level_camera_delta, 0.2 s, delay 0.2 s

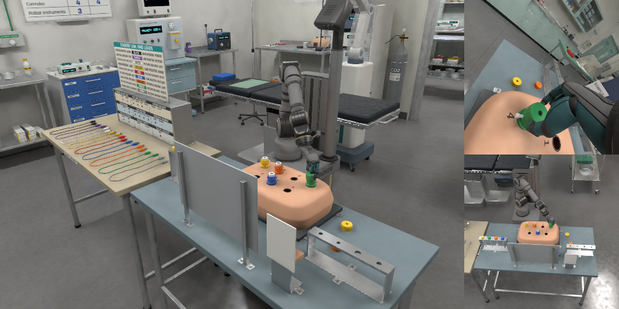R 274 598 1137, 0 100 0, 21 0 -98, 21, tips 13 15 104, 12 61 105, 6 38 53. Base. Camera 757, -2 40 92, 100 4 0

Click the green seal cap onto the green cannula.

R500509501500500500485t500517496i502484496m500500500 B500500500
